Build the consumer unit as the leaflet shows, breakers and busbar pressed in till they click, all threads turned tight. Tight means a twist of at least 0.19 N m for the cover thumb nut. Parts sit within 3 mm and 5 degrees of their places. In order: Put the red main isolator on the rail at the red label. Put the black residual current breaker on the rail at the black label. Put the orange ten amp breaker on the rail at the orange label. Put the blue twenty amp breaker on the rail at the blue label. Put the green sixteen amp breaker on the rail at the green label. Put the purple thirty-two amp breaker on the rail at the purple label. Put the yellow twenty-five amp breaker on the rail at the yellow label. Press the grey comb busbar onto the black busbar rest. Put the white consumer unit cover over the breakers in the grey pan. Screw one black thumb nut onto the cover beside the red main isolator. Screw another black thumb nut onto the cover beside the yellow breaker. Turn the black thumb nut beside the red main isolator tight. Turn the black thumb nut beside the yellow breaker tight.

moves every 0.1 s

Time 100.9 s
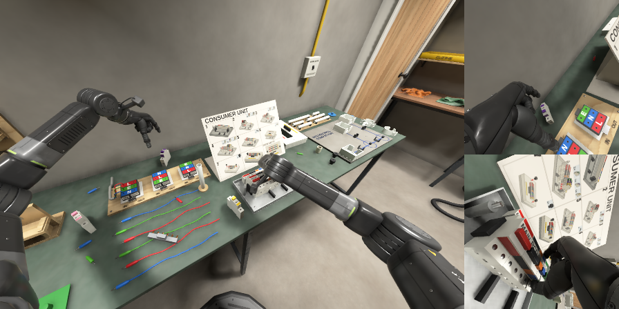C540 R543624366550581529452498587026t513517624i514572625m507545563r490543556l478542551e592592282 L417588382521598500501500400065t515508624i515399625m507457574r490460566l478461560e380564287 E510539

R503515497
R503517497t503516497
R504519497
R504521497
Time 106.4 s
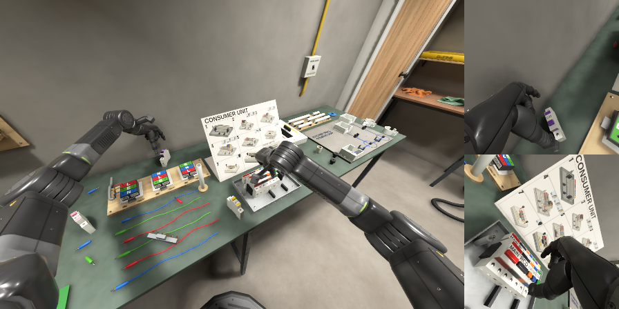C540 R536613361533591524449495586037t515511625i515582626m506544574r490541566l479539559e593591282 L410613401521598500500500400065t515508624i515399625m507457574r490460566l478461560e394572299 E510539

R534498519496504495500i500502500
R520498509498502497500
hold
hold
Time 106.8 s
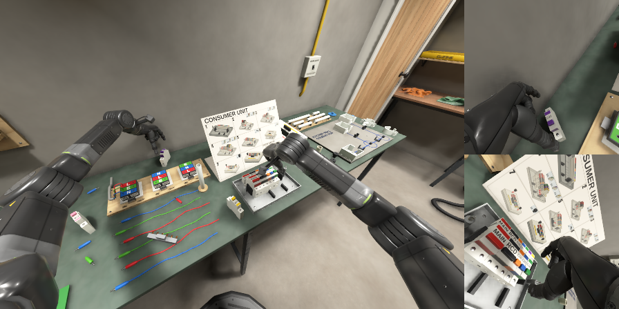C540 R543612365537591520451500587040t515509625i515584626m506544574r490541566l478539560e594588283 L410612401521598500500500400065t515508624i515399625m507457574r490460566l478461560e393572299 E510539

hold
hold
L501498499
R501501499t500502500i500498500
R501507498
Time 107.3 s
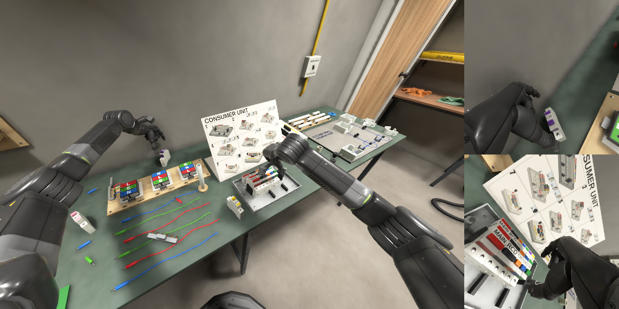C540 R543613365537591521451500587039t515510625i515584626m506544574r490541566l478539560e594588283 L410612401521598500500500400065t515508624i515399625m507457574r490460566l478461560e393571299 E510539

R502515498t500507500i500493500m500500498r500500498l501500498
R501519498t500502500i500498500m500500501r500499500l501500500
R501518499t500505499i500494499m500499500r500500499l500500499
R501516499t500499500i500501500m500500501r500500501l500500501
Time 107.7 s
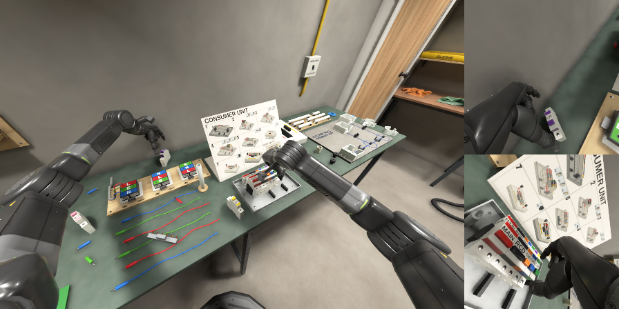C540 R543618365537591521451500587033t515514625i515580626m506544574r490540565l479539559e594591281 L410612401521598500500500400065t515508624i515399625m507457574r490460566l478461560e393571299 E510539

R501513499i500502500
hold
hold
R501499499
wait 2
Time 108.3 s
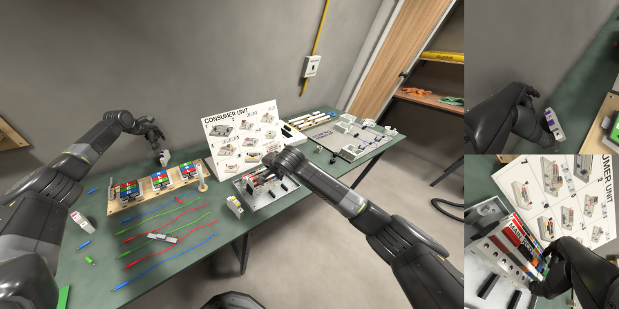C540 R543623365537591521451500587034t515513625i515581625m506544574r490540566l479539560e594593280 L410612401521598500500500400065t515508624i515399625m507457574r490460566l478461560e393571299 E510539

R500500499500501500500t500505500i500494500
R500501499i500490500
R500503499t500505500i500495500
R501504499t500505500
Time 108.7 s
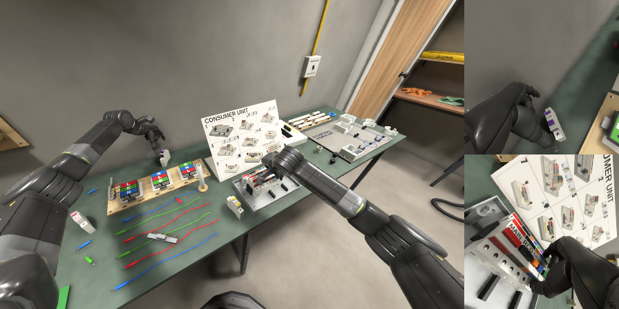C540 R543624365537591521452500588027t515517625i515575625m506544574r490540566l479539560e594593280 L410612401521598500500500400065t515508624i515399625m507457574r490460566l478461560e394571299 E510539

R501506498t501504499i501496499
R502508498t501509498i501490498m500500498r500500498l500500498
R502511498t502515497i502484497m500500497r500500497
R503512497t503516497i502484497m500500497r500500497l501500497e502501498
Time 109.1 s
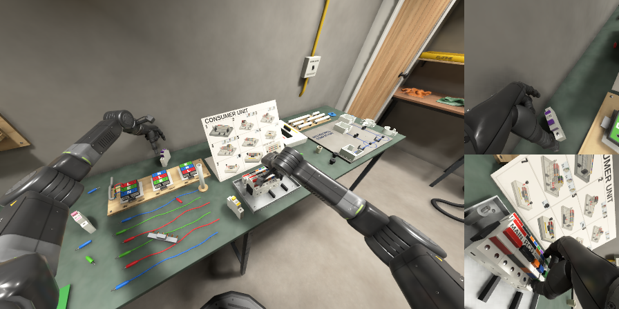C540 R543624365537590521452499588026t513518624i514574625m506544572r490540564l479539558e593593280 L410612401521598500500500400065t515508624i515399625m507457574r490460566l478461560e394572300 E510539

R503514496t505516497i503484497m500500497r500500497
R503516496t504516497m500500497r500500497l501501497
R503518496m500500497r500500497
R503520496
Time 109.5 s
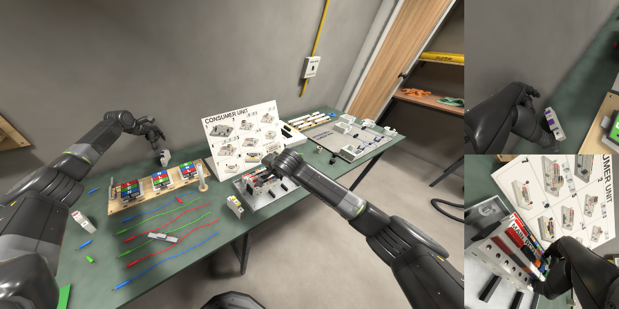C540 R543625365537590522452498588025t512519623i514574625m506544569r490540561l479540555e594593281 L410612402521598500500500400065t515508624i515399625m507457574r490460566l478461560e394572300 E510539

R504522496t504515498i503483497m500500497r500500497l500500498
R504524496
R504527497m500500497l500500498
R502501502500500500500m500500497r499501498l500501498
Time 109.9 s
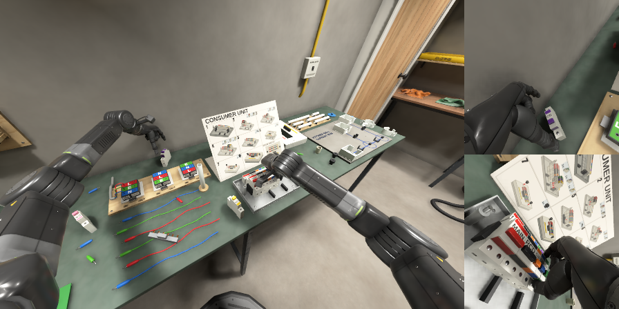C540 R544625366537590523453497588025t511520623i514575625m506544565r491540558l479540552e594594281 L410612402521598500500500400065t515508624i515399625m507457574r490460566l478461560e394572301 E510539

hold
R502501502
Ri502486497m500501499r500502499l500501499
hold
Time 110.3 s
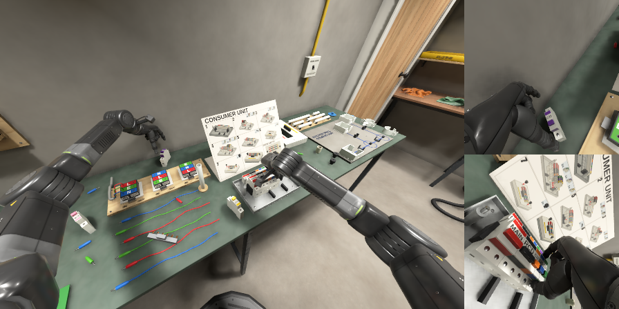C540 R543624365538590523453498588025t513518624i515572625m506544563r490541556l478541551e594593280 L410613401521598499500500400065t515508624i515399625m507457574r490460566l478461560e394572300 E510539

hold
R502500499 L501499499
R502499499
hold
hold
